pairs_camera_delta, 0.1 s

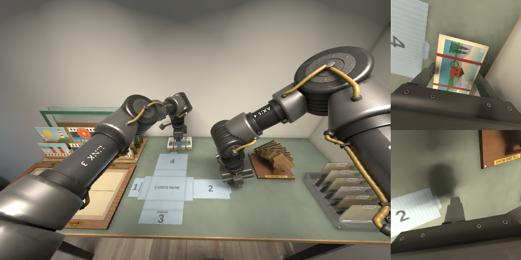R 185 226 541, 35 75 57, 94 -27 -22, 0. L -92 74 774, 0 79 61, -5 -61 79, 89. Base. Camera 548, 0 -79 -61

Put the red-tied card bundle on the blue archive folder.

R: position x=+0 y=+0 z=+0 | L: position x=+0 y=+1 z=+0 rotation rx=+0.0 ry=+0.0 rz=+0.0 grip=-3 | base forward=+0 left=+0 turn_left=+0.0
